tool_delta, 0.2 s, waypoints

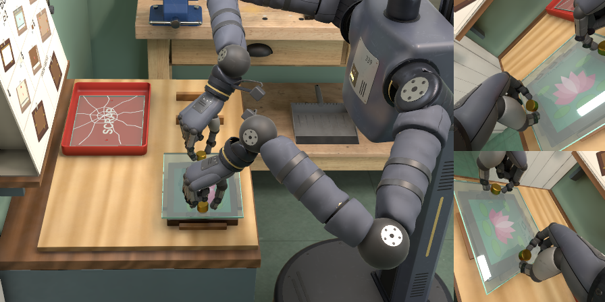R -26 1025 1383, 0 100 1, -76 1 -65, 12, tips 17 28 123, 15 67 125, 7 45 63, -10 42 57, -22 41 52. L -16 1025 1206, 0 100 0, 100 0 -6, 15, tips 15 -25 124, 15 -68 125, 6 -43 71, -10 -40 64, -21 -39 58. Base. Camera 1092, 2 59 81, 100 -3 0

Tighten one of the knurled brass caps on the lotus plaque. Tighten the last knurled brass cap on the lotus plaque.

R500500499499500456488t500513497i502487497m500499507r500498506l501498505 L500500499500500456494t500495500i500503500m500500503r500500503l500500502 B500500500
